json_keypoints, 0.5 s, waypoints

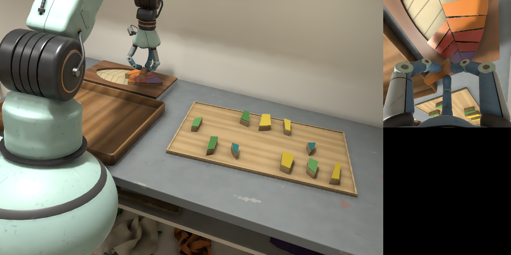R 568 80 92, -1 -1 -100, 59 -81 0, 20, tips 0 -21 132, 14 7 132, -15 8 132. Base. Camera -535 -459 600, 82 25 -51, 35 -93 10
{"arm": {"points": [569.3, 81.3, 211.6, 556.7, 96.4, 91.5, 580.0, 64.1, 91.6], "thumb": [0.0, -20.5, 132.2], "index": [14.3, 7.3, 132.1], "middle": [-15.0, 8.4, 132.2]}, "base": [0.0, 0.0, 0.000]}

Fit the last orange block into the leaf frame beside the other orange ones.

{"arm": {"points": [587.7, 160.2, 195.6, 579.8, 170.0, 75.6, 594.8, 150.2, 75.6], "thumb": [0.0, -17.1, 130.4], "index": [13.1, 6.5, 131.0], "middle": [-12.1, 4.4, 130.2]}, "base": [0.7, 0.0, 0.000]}
